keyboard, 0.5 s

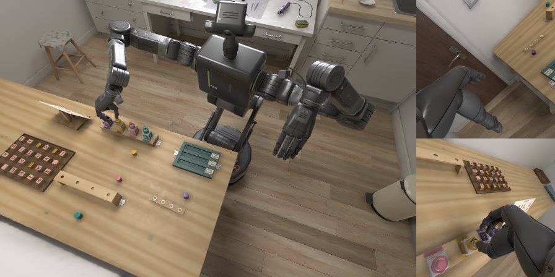R -432 772 615, 3 100 1, -94 4 -33, 23, tips 15 27 124, 24 65 126, 6 65 125, -10 40 66, -22 39 59. L 260 567 369, 0 100 0, 50 0 86, 96, tips 15 12 123, 21 -106 124, 4 -106 125, -13 -107 122, -28 -104 102. Base. Camera 901, 2 84 55, 100 -2 0

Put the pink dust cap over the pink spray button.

R> a2 r18 s1 x2 thumb 0 0 -1 L> a1 s1
